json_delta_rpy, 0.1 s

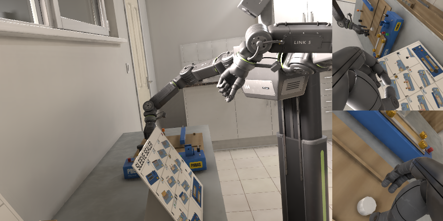R 430 -490 65, 1 0 -100, 50 87 0, 41, tips 13 12 105, 20 66 105, 5 65 105, -8 34 56, -18 32 50. L 471 268 368, 57 -2 -82, 34 92 21, 0, tips 15 -31 91, 16 -48 92, 6 -37 62, -8 -34 56, -18 -33 50. Base. Camera 1009 1031 535, -40 -90 -18, -90 42 -13

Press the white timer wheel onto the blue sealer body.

{"right": {"position": {"x": -0.3, "y": 0.4, "z": -9.8}, "grip": 0.45, "thumb": {"thumb_x": 0.0, "thumb_y": 3.0, "thumb_z": -0.5}, "index": {"index_x": 0.0, "index_y": -3.1, "index_z": 0.0}, "middle": {"middle_x": 0.0, "middle_y": -2.5, "middle_z": 0.0}}}
